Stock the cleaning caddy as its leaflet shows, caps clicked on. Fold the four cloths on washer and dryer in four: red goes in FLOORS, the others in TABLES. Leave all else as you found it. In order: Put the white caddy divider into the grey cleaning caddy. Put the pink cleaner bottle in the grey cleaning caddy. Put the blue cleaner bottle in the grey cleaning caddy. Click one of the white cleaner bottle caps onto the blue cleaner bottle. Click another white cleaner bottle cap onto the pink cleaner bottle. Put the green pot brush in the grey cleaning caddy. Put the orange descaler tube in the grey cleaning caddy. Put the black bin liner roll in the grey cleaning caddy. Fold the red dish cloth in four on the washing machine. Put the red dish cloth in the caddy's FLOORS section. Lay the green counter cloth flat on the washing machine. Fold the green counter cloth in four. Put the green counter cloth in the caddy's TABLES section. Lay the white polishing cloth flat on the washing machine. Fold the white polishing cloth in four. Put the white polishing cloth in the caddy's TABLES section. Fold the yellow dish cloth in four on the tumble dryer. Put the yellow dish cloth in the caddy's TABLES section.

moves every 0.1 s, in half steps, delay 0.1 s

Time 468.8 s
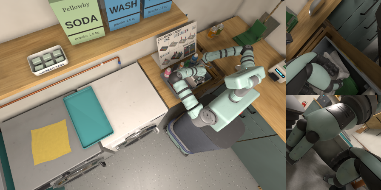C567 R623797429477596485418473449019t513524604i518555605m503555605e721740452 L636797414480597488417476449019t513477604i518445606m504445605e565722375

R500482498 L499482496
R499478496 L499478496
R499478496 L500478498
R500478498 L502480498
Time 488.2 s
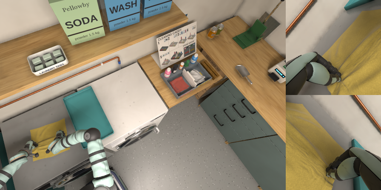C567 R363805293499600502465498594000t512535605i518540605m504538605e438729283 L317804277500600502535502406000t513466605i518460605m503460605e308731188

R502476498 L502476498
R502476498 L502476498
R502476498 L502476498
R500468502t501504499i499500500m500503500 L500466502
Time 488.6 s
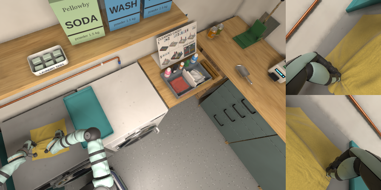C567 R363800293499600502465498594000t512535605i518540605m504538605e439726283 L317800277500600502535502406000t512465605i518461605m503460605e308728187

R497458507 L497456507
R498452509t501503499 L498452509
R498450509 L498452509
R498450509i500499499 L498452509
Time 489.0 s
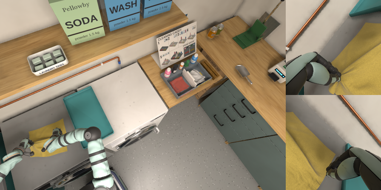C567 R362791295499600502465498594000t512535605i517542605m504541605e440722283 L317791279500600502535502406000t512465605i519460605m503460605e308724187

R498452509 L498450509e509474506
R498452509t501504499i500498499 L497452507e509476506
R498452509t501504498i500497499 L498452509
R498450509 L498450509
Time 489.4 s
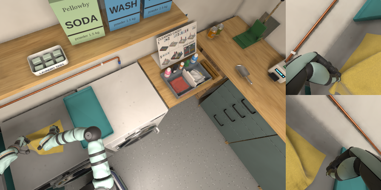C567 R361781298499600502465498594000t512536604i518543605m504541605e442716282 L316781281500600502535502406000t512465605i519460605m503460605e309718187

R498456509i500497499 L497456507
R499470504 L498470502
L502488500
hold
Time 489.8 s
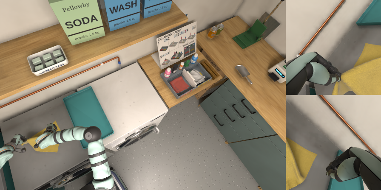C567 R361774299499600502465498594000t512536604i518543605m504541605e443713282 L315774283500600502535502406000t512465605i519460605m503460605e311715187

Rt500503499
hold
hold
hold
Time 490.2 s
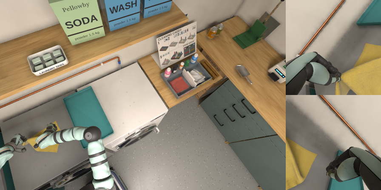C567 R360774299499600502465498594000t512536604i518542605m504541605e443713282 L315774283500600502535502406000t512465605i519460605m503460605e311715187

hold
hold
hold
hold
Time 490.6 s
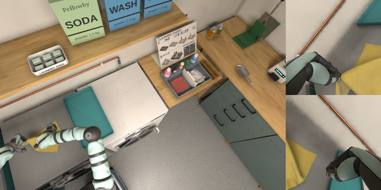C567 R361774299499600502465498594000t512536604i518542605m504541605e443713282 L315774283500600502535502406000t512465605i519460605m503460605e311715187

R493514493i500498500
R486532489t500499499i500502500m500503500
R483538487t500490500i501511501m500512501
R483536487502502500500t500482500i501516501m500516501e468518494
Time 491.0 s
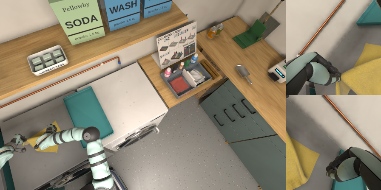C567 R358779298499600502465498594000t512535604i518543606m504542605e440715281 L315774283500600502535502406000t512465605i519460605m503460605e311715187

R483536487t500483500i500517500m500516500
R483536487t500489500
R483536487
R485534487m500502500
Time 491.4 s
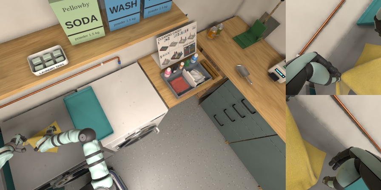C567 R354788296500600502466498594029t512518604i519561606m504559605e434719280 L315774283500600502535502406000t512465605i519460605m503460605e310715187

R486528489
R488524490t501501501i499499500
R488522490
R490520492
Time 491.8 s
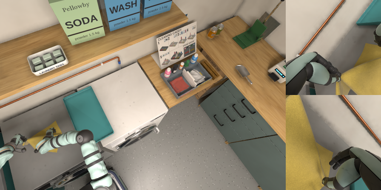C567 R351795294500600502466498594031t512517604i518561606m504560605e430724279 L315774283500600502535502406000t512465605i519460605m503460605e310715187

R495512495
hold
R502496498
hold
hold
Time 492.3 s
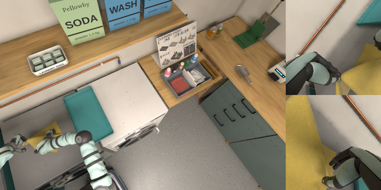C567 R349797293499600502466498594030t513518605i517561606m504560605e428726278 L315774283500600502535502406000t512465605i519460605m503460605e310715187

hold
hold
hold
R504496497
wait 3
R500508500
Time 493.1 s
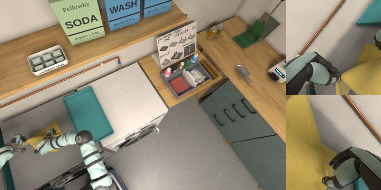C567 R350797293499600502466497594030t513518605i517561606m504560605e428726278 L315774283500600502535502406000t512465605i519460605m503460605e310715187

R500520502
R502526502
R502524500
R502516500
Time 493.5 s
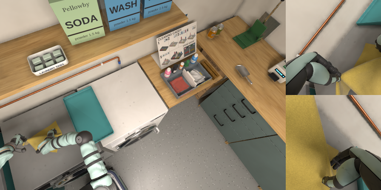C567 R350802293500600502466498594030t513518605i517561606m504560605e427729278 L315774283500600502535502406000t512465605i519460605m503460605e310715187

R502508498
R502504498
R502504498
R502506498
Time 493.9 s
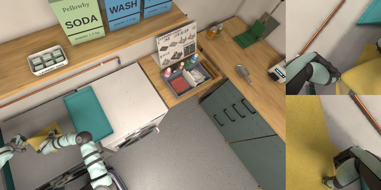C567 R349804293499600502466498594030t513518605i517561606m504560605e427731278 L315774283500600502535502406000t512465605i519460605m503460605e310715187

R502504498
hold
Rt500499500
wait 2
Rt500505500i500494500m500495500
hold
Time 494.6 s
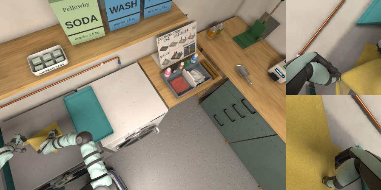C567 R349805293499600502466498594030t513518604i517561606m504560605e427732278 L315774283500600502535502406000t512465605i519460605m503460605e311715187

Ri500494500m500495500
R502500500t500505500i500493500m500495500
Rt500504500i500494500m500495500
Rt500504500i500493500m500495500
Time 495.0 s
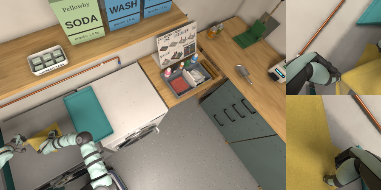C567 R349805293499600502466498594019t513523605i517554606m504554605e427732278 L315774282500600502535502406000t512465605i519460605m503460605e311715187

Rt500505500i500493500m500495500
Rt500505500i500493500m500495500
Rt500505500i500492499m500495500
Rt500505500i500492498m500495500
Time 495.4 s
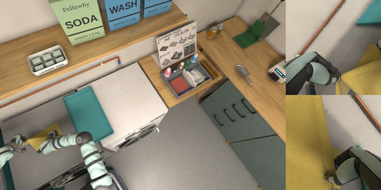C567 R349805293499600502466498594007t513528605i518546606m504548605e427732278 L315774283500600502535502406000t512465605i519460605m503460605e311715187

Rt500505500m500495500
Rt500506500m500495500
Rt500502500m500494500
Rt500505499m500498499
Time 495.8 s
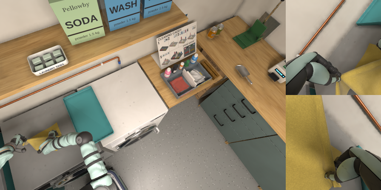C567 R349805293499600502466498594000t513530605i518542605m504543606e427732278 L315774282500600502535502406000t512465605i519460605m503460605e311715187

Rt501510497i499493498m500497498
Rt501515495i499491496m500496497
hold
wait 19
R504496499
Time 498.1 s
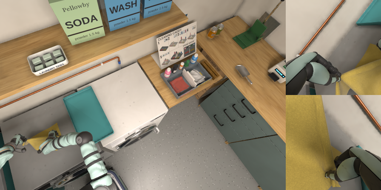C567 R349805293499600502466498594000t513532605i519541605m503541605e427732278 L315774282500600502535502406000t512465605i519460605m503460605e311715187

R506490501
R506484501
R506482499
R506482499
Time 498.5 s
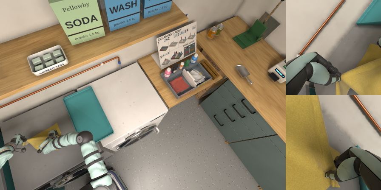C567 R350803294499600502466497594000t513532605i519541605m503541605e428731279 L315774283500600502535502406000t512465605i519460605m503460605e310715187

R506482499
R506484499
R506484501
R511476504
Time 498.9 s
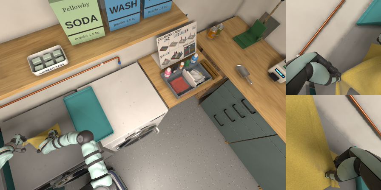C567 R351800294499600502466498594000t513532605i519541605m503541605e429729279 L315774283500600502535502406000t512465605i519460605m503460605e310715187

R514468508
R516468507e513478504
R518468507
R516466507
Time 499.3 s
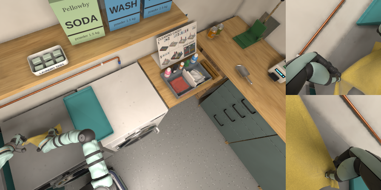C567 R354795296499600502466497594000t513532605i519541605m503541605e432724280 L315774283500600502535502406000t512465605i519460605m503460605e310715187

R516466509
R516468507
R513468506
R509466502
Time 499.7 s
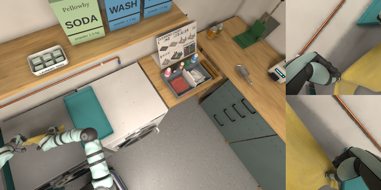C567 R357788298499600502466497594000t513532605i519541605m503541605e436720281 L315774283500600502535502406000t512465605i519460605m503460605e310715187

R502462500
R498460498
R497462496
R499462496498498500500
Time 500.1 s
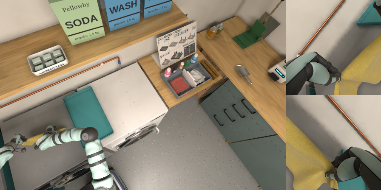C567 R357780298499600502466498594000t513532605i519541605m503541605e438716281 L315774283500600502535502406000t512465605i519460605m503460605e310715187

R500464498
R500476498
hold
hold
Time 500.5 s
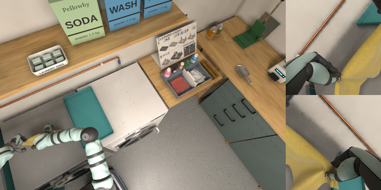C567 R357775298499600502465498594000t513532605i519541605m503541605e439713281 L315774283500600502535502406000t512465605i519460605m503460605e310715187

hold
hold
hold
hold
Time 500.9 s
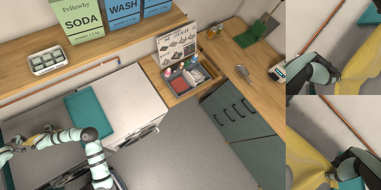C567 R357775298499600501465498594000t513532605i519541605m503541605e439713280 L315774283500600502535502406000t512465605i519460605m503460605e310715187

hold
hold
hold
hold
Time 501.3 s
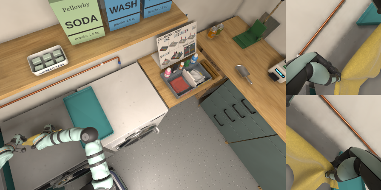C567 R357775298499600501465498594000t513532605i519541605m503541605e439713280 L315774283500600502535502406000t512465605i519460605m503460605e310715187

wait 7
R503492493 L503488493
R504486489 L504478489
R506484489 L504472489
R506484489 L506472489
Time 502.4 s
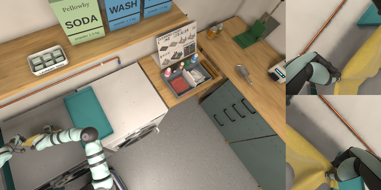C567 R357773297499600501465498594000t513532605i519541605m503541605e439712280 L315771281500600502535502406000t512465605i519460605m503460605e310714186

R504484489 L506474489
R506486489 L506478487
R511490482502498498500 L512484477500498500500
R517494472501496496500 L520492466500496500500
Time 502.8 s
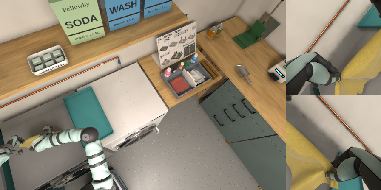C567 R358771295499600502465498594000t513532605i519541605m503541605e440710280 L317767279500600502535502406000t512465605i519460605m503460605e309711184

R520496468501496496500 L523496459500496500500
R522496465501496496500 L523496459498496500500
R520496468501496496500 L523494461498496500500
R521498469501496496500 L523496463500496500500e499480484
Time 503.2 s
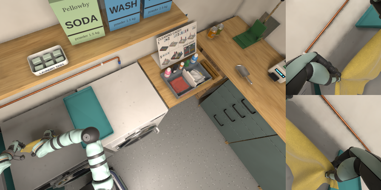C567 R362770288502600503462498592000t513532605i519541605m503541605e442708280 L321766271499600502538502408000t512465605i519460605m503460605e307707179

R520498468501496496500 L523498463500496498500e499482486
R520496468503496495500 L523496461498496500500
R520496468502496498500 L523494461500494500500
R520496468501496496500 L523496461
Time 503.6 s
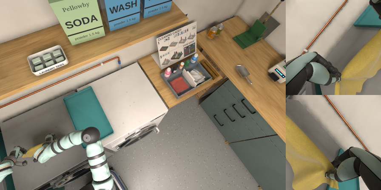C567 R367770281505600505459498591000t513532605i519541605m503541605e443705279 L326766263499600502541503409000t512465605i519460605m503460605e307703174

R521496469501496496500 L523496461498496500500
R520496468501496496500 L523496461498496500500
R522498469501496496500 L523498463500496498500
R521498469501496496500 L523496463500494500500
